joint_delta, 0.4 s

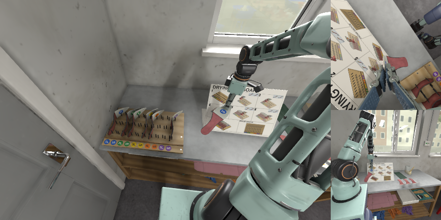R joints 42 32 35 100 -22 55 -64, 510 -129 243, 1 -1 -100, -92 40 -1, 3. Torso joints 409. Base. Head 6 49. Camera -2 143 763, 66 7 -75, 10 -99 0

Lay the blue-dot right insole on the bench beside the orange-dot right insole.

R501499500500501500499497 B501440501 E499500
